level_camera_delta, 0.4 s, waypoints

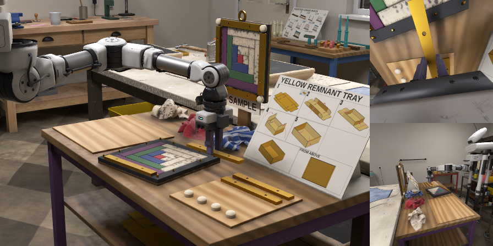R 89 549 1609, 0 100 0, 74 0 67, 23. Base. Camera 642, 0 28 96, 100 0 0

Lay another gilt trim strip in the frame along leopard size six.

R440518645499492500477 B500500500
